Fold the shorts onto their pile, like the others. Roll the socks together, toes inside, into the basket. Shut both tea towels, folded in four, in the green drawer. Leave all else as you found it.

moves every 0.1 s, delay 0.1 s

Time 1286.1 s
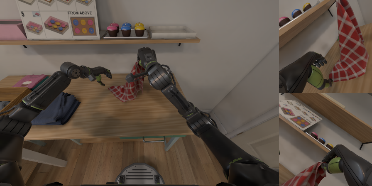C546 R500561365480561576484421559000t515540625i519553626m505551627r488547621l472549609e569601295 L446600373514596524450528418055t515488624i521418626m504418625r488418622l473416609e388580279 E500546

R492499498 B501493499
R494498498 B501494499
R495499497 B501495499
hold
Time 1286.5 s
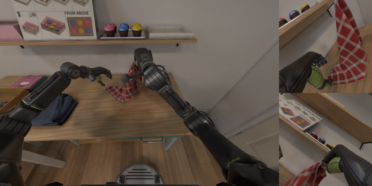C546 R497561365480561576484421559000t515540625i519553626m505551627r488547621l472549609e566600295 L446600373515596524450528418055t515488624i521418626m504418625r488418622l472416609e388580279 E500546

R501499499
hold
hold
hold
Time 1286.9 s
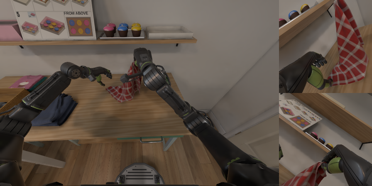C546 R496561365480561576484421559000t515540625i519553626m505551627r488547621l472549609e566600296 L446600373515596524450528418055t515488624i521418626m504418625r488418622l472416609e388580280 E500546

hold
hold
L506500493501495497500t500498500i500502500m500502500r500502500l500502500
L511501487502490493500t500494500i500503500m500501500
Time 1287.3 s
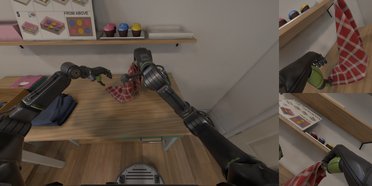C546 R496561365480561576484421559000t515540625i519553626m505551627r488547621l472549609e566600296 L446600373515596524451528417054t515488624i521418626m504418625r488418622l473416609e388580280 E500546

L512501484503488491500t500498500i500502500m500502500
L513500484503487491500t500492500i500504500m500502500
L513501484502487491500t500501500i501500500m500501500
L514502485502488491500i500499500
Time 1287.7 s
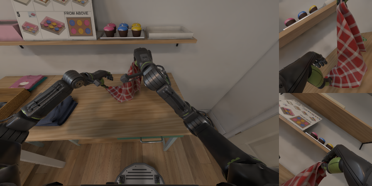C546 R496561365480561576484421559000t515540625i519553626m505551627r488547621l472549609e566600296 L451601367522592531471537412045t515482624i521422626m504421625r488420622l473418609e386584274 E500546

L514502485503488492500t500504500
R501499499 L513501485503488492500
L513501485502488491500
L514501485502488491500
